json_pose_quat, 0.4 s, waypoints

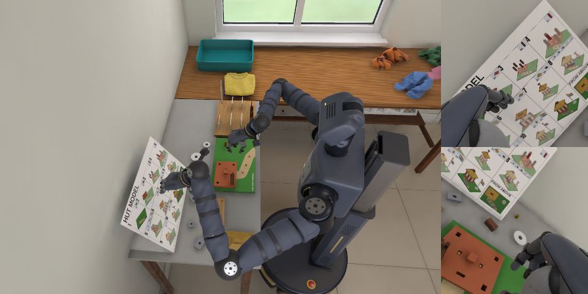R 450 -89 141, 3 1 -100, 97 23 3, 18, tips 15 24 125, 15 70 126, 6 43 74, -10 40 66, -21 39 59. L 574 242 243, 0 0 -100, -100 0 0, 96, tips 15 12 123, 21 -106 124, 4 -106 125, -13 -107 122, -28 -104 102. Base. Camera 201 717 1187, 24 -59 -77, -94 -33 -4
{"right": {"position": [0.450, -0.089, 0.141], "rotation": [0.009, 0.621, 0.784, 0.014], "gripper": 0.018, "thumb": [0.015, 0.024, 0.125], "index": [0.015, 0.070, 0.126], "middle": [0.006, 0.043, 0.074], "ring": [-0.010, 0.040, 0.066], "little": [-0.021, 0.039, 0.059]}, "left": {"position": [0.574, 0.242, 0.243], "rotation": [0.001, 0.707, -0.707, 0.000], "gripper": 0.096, "thumb": [0.015, 0.012, 0.123], "index": [0.021, -0.106, 0.124], "middle": [0.004, -0.106, 0.125], "ring": [-0.013, -0.107, 0.122], "little": [-0.028, -0.104, 0.102]}, "base": [0.000, 0.000, 0.000]}

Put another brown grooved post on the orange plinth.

{"right": {"position": [0.457, -0.238, 0.140], "rotation": [0.002, 0.617, 0.787, 0.009], "gripper": 0.017, "little": [-0.021, 0.039, 0.060]}, "left": {"rotation": [0.000, 0.707, -0.707, 0.000]}}
